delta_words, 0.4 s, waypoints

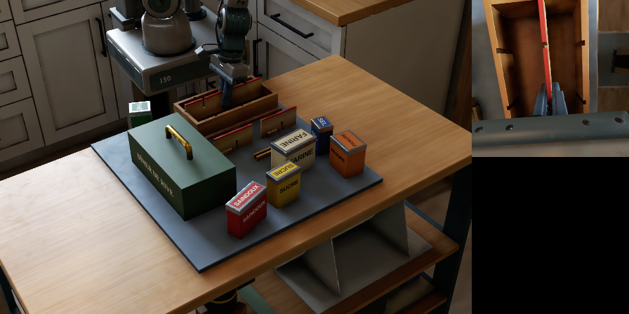R -62 960 1516, -16 98 -10, -55 0 83, 4. Base. Camera 1015, -2 60 80, 100 3 0

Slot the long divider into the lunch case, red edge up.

R right 1 down 8 away 1 tipaway 0 close 4 B500500500
